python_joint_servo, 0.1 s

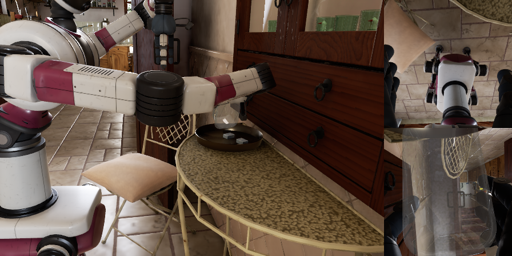R joints 111 19 102 60 140 68 14, 719 60 915, -21 89 -41, -97 -23 -2, 72, tips 0 -46 145, 23 44 147, 0 43 147, -23 43 147. L joints 151 31 93 109 123 99 -8, 504 87 1035, 0 0 -100, 0 -100 0, 126, tips 0 76 145, 23 -74 147, 0 -74 147, -23 -74 147. Torso joints 61. Camera 529 -931 1121, 7 95 -30, 100 -7 2
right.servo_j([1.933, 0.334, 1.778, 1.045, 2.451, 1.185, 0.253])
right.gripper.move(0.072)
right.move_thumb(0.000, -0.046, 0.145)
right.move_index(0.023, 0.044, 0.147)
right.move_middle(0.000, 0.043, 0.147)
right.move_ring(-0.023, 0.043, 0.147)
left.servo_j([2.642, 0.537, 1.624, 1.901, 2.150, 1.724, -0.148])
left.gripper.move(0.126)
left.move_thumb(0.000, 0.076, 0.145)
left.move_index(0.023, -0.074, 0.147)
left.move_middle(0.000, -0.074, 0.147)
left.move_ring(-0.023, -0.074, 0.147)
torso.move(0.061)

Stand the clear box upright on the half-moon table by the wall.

right.servo_j([2.039, 0.357, 1.714, 1.065, 2.379, 1.248, 0.316])
right.gripper.move(0.057)
right.move_thumb(0.000, -0.038, 0.145)
right.move_index(0.023, 0.036, 0.147)
right.move_middle(0.000, 0.036, 0.147)
right.move_ring(-0.023, 0.037, 0.147)
